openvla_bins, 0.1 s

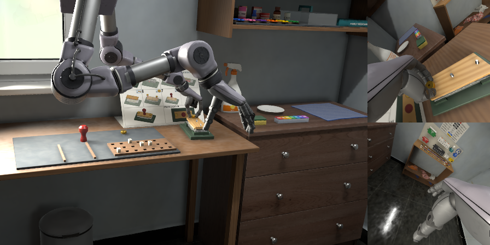R 121 12 1162, -6 96 29, 99 1 16, 96, tips 15 -12 123, 26 105 124, 5 106 125, -16 106 122, -40 102 103. L 45 -36 1998, -7 95 29, -93 4 -35, 17, tips 16 -31 124, 22 -63 125, 5 -63 125, -12 -41 57, -27 -39 53. Base. Camera 1413, 6 -96 -29

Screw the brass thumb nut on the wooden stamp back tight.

128 128 128 128 128 128 255 128 128 128 128 128 128 128 128 128 128 128 128 128 128 128 128 128 128 127 159 138 7 127 128 128 128 128 128 128 128 128 128 128 128 128 128 128 128 128 128
